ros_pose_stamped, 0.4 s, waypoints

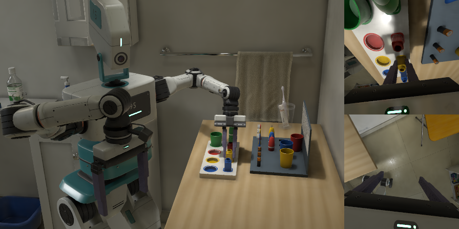R 497 -353 250, 0 0 -100, 0 -100 0, 128. L 336 356 49, 22 -35 -91, 86 51 1, 26. Base. Camera 1215 -937 816, -64 69 -35, 74 67 -4
right_pose: {position: {x: 0.4974, y: -0.3527, z: 0.2501}, orientation: {x: -1.000, y: 0.000, z: 0.000, w: 0.000}}
right_gripper: {position: 0.1280}
left_pose: {position: {x: 0.3363, y: 0.3562, z: 0.0485}, orientation: {x: 0.483, y: 0.850, z: -0.100, w: 0.184}}
left_gripper: {position: 0.0260}
base: {forward: 0.0000, left: 0.0000, turn_left: 0.000}

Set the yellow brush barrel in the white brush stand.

left_pose: {position: {x: 0.3364, y: 0.3562, z: 0.0466}, orientation: {x: 0.483, y: 0.850, z: -0.099, w: 0.185}}
left_gripper: {position: 0.0380}
